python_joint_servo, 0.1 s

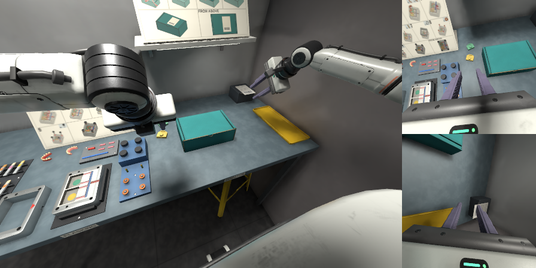R joints 104 74 -101 85 83 -54 -72, 617 -509 948, 65 -3 -76, 76 -7 65, 45. L joints 110 14 -93 111 71 -87 93, 488 -14 983, 61 -5 -79, -8 -100 0, 44. Torso joints 281. Base. Head -22 44. Camera 146 -31 1254, 67 -27 -69, -38 -93 0
right.servo_j([1.822, 1.292, -1.762, 1.476, 1.450, -0.946, -1.252])
right.gripper.move(0.045)
left.servo_j([1.914, 0.250, -1.625, 1.933, 1.232, -1.511, 1.630])
left.gripper.move(0.044)
torso.move(0.281)
base.move(0.000, 0.000, 0.000)
head.move(-0.389, 0.766)

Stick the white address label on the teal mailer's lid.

right.servo_j([1.771, 1.265, -1.785, 1.351, 1.427, -0.765, -1.319])
left.servo_j([1.914, 0.250, -1.624, 1.931, 1.232, -1.511, 1.629])
